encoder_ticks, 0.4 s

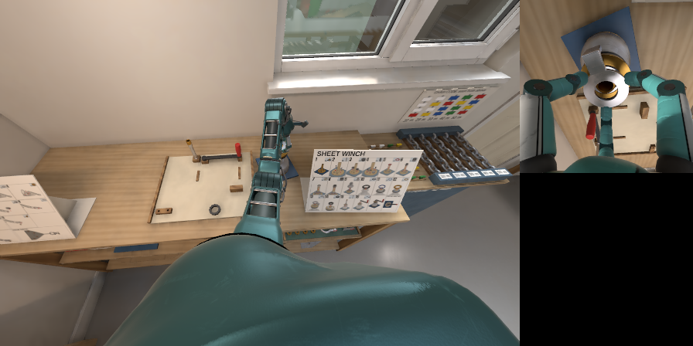R joints 27 49 70 -15 -82 -160, 590 -297 184, -1 0 -100, -63 77 1, 56, tips 0 -37 152, 31 18 152, -32 18 152. Torso joints 685. Base. Camera 98 -25 768, 53 -19 -83, -33 -94 0
2358,2602,2845,1874,1117,231,56,0,-37,152,31,18,152,-32,18,152,685,0,0,2048

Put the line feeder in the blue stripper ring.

2358,2595,2854,1875,1120,232,41,0,-21,147,11,7,144,-11,6,144,685,0,0,2048
